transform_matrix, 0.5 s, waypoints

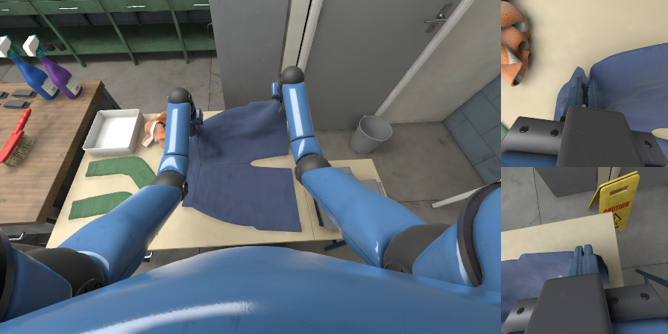R 776 -174 991, 55 1 -84, 0 -100 0, 2. L 692 203 910, 23 0 -97, 1 -100 0, 11. Base. Camera 96 -4 1606, 48 -3 -88, -6 -100 0
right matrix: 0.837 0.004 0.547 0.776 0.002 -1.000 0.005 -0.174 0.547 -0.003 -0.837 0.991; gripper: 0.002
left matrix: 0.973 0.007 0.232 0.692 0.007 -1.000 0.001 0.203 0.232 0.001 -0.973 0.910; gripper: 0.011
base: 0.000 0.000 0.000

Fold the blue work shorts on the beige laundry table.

right matrix: 0.809 0.005 0.587 0.726 0.004 -1.000 0.004 -0.175 0.587 -0.001 -0.809 1.034; gripper: 0.000
left matrix: 0.954 0.007 0.299 0.668 0.006 -1.000 0.004 0.204 0.299 -0.002 -0.954 0.935; gripper: 0.006
